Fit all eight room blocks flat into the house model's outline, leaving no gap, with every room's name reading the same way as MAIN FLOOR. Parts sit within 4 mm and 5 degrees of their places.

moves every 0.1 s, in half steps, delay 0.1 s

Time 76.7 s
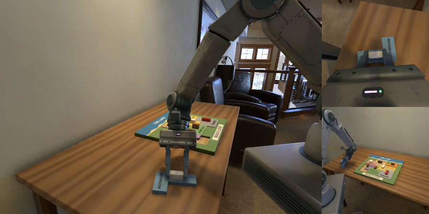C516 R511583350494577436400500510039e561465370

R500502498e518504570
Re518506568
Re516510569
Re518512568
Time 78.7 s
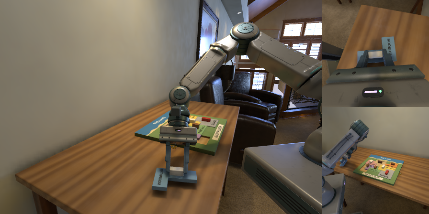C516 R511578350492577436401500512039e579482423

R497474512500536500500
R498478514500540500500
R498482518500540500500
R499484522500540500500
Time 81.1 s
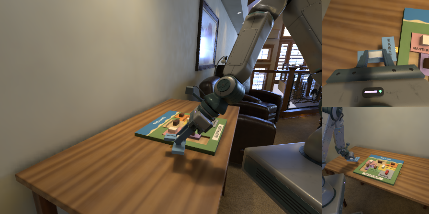C516 R514568381437576514523500597039e594450395

R511498529502542500500
R511498529502542500500
R513498529502542500500
R513500529500542500500
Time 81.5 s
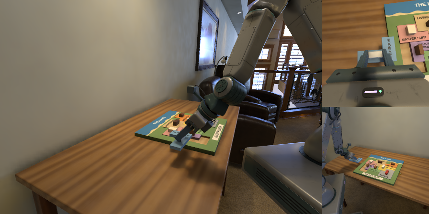C516 R516568387444576532549500587039e592449391

R513500529500542500500
R515500526500540500500
R515498526502540500500
R515498526502542500500
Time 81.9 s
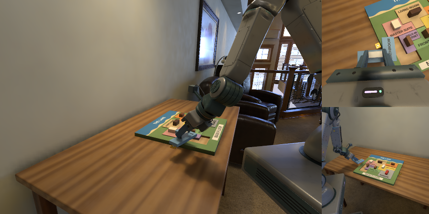C516 R519568393455577546572500569039e589450389

R517500526500542500500
R517500526500542500500
R519498526502540500500
R517498524502540500500
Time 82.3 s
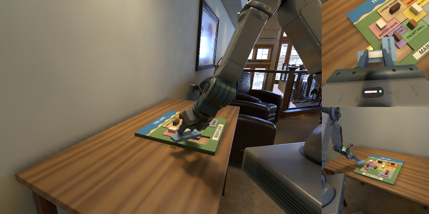C516 R522568398470577557589500546039e585452388

R517500522500542500500
R519500524500542500500
R519500524500542500500
R519500522502540500500
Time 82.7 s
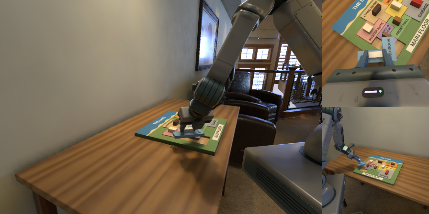C516 R526568403488577563598500519039e582454389

R516502520502540500500
R516502520500542500500
R518504520500542500500
R518506520500540500500
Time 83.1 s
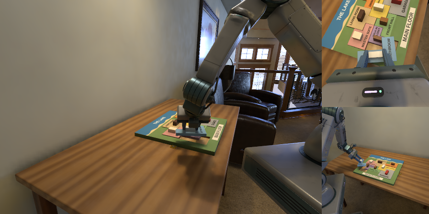C516 R529569407506576564599500490039e579457391

R518508518500538500500
R516510518500532500500
R514514518500526500500
R512522517500518500500
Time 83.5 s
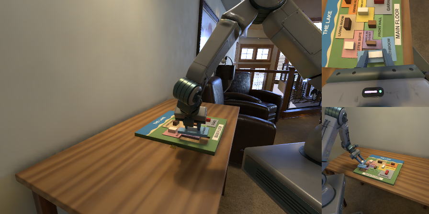C516 R533570411523577560593500464039e576460394

R508528513
R505526505
R502516502
hold
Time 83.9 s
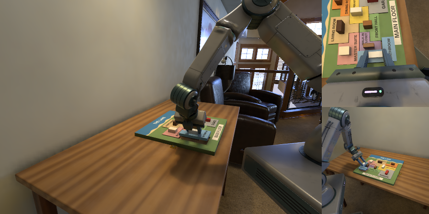C516 R534575413528577558590500457039e573463396

hold
hold
R498502500
R498506500500502502500
R498512500
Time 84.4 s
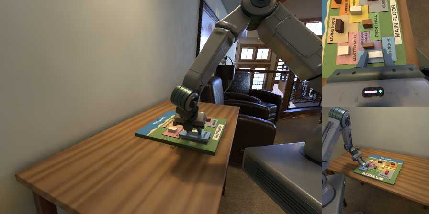C516 R534576414527577558590500457039e573464396

R500514500
R500514500
R500514500
R500512500
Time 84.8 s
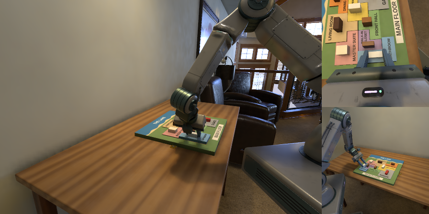C516 R534579414527577558590501456039e571465397

R500508500
R500504500
hold
hold
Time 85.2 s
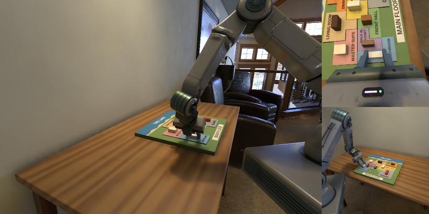C516 R534581414527577558590501456039e570467397

R500500500500500500512
hold
hold
hold
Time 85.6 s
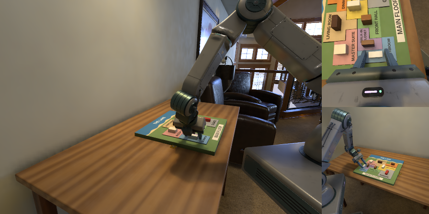C516 R534581414527577558590501456051e570466397

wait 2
R500480498
R498458496
R494436487e531466486
R489426477e532464482
R482422464
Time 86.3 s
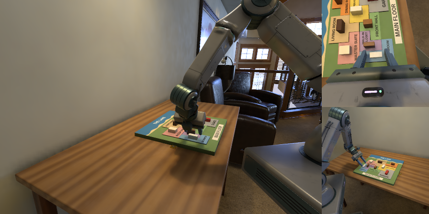C516 R533574413527577558590501456051e574463395

R476426450500500500529
R476436446
R476446454
R482458466
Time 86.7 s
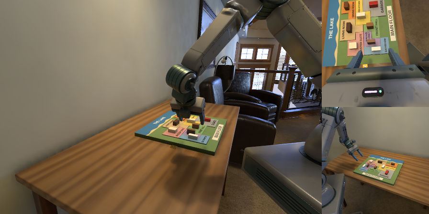C516 R529559404527577558590501457080e578456390

R487468473
R494482485
hold
R500500500
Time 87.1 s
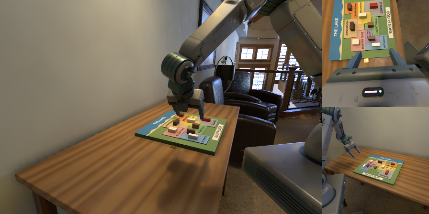C516 R526552398527577558590501457080e579455386

hold
hold
hold
hold
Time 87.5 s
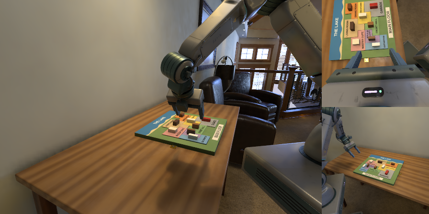C516 R526552398527577558590501456080e579455386

hold
hold
hold
hold
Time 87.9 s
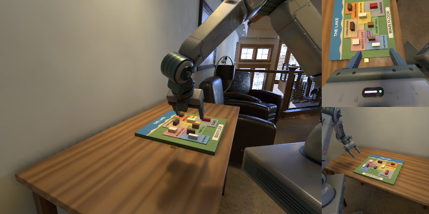C516 R526552398527577558590501456080e579455386

hold
hold
hold
hold
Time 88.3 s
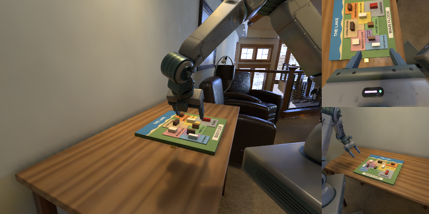C516 R526552398527577558590501456080e579455386

done
